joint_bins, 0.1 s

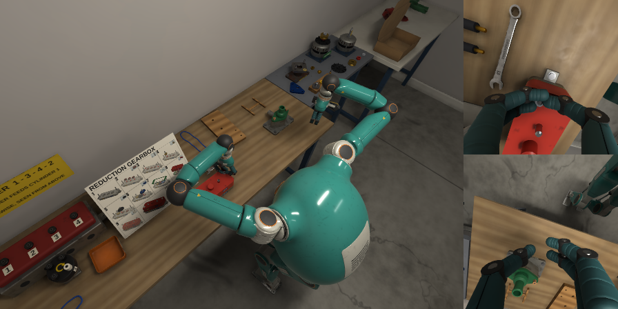R joints 143 124 -88 130 -63 107 107, 303 -393 205, 1 1 -100, -38 92 0, 16, tips 0 -17 146, 12 16 147, -12 16 146. L joints 117 60 -79 116 -81 85 -82, 438 101 68, -1 0 -100, -95 -30 1, 0, tips 0 11 129, 12 2 126, -12 -13 132. Torso joints 386. Base. Camera -86 577 1195, 42 -41 -81, -68 -73 2

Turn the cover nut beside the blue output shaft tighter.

128 128 128 128 128 128 128 34 128 128 128 128 128 128 128 128 128 127 128 129 128 128 129 115 0 128 126 126 128 130 127 128 130 126 128 128 128 128
